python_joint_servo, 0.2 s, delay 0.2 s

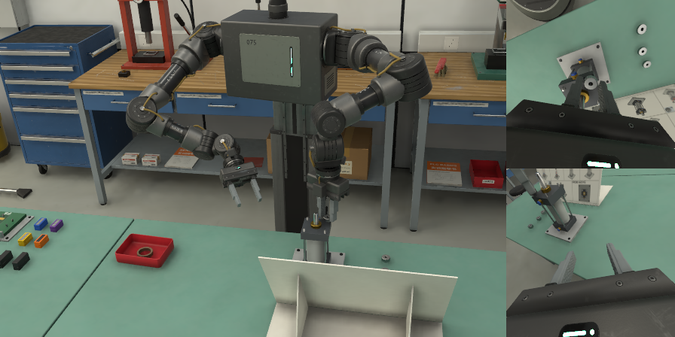R joints 65 18 -125 116 32 -54 -116, 453 52 128, 60 63 -50, 72 -69 0, 58. L joints 98 43 -114 102 -70 2 -52, 512 329 171, 0 0 -100, 35 94 0, 29. Torso joints 804. Camera 1760 751 1018, -79 -41 -47, -43 90 -6
right.servo_j([1.139, 0.313, -2.175, 2.017, 0.556, -0.950, -2.032])
right.gripper.move(0.058)
left.servo_j([1.702, 0.743, -1.997, 1.775, -1.221, 0.027, -0.912])
left.gripper.move(0.029)
torso.move(0.804)

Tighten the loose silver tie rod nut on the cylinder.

right.servo_j([1.141, 0.314, -2.174, 2.020, 0.554, -0.952, -2.031])
left.servo_j([1.696, 0.747, -1.981, 1.778, -1.234, 0.022, 0.032])
torso.move(0.802)
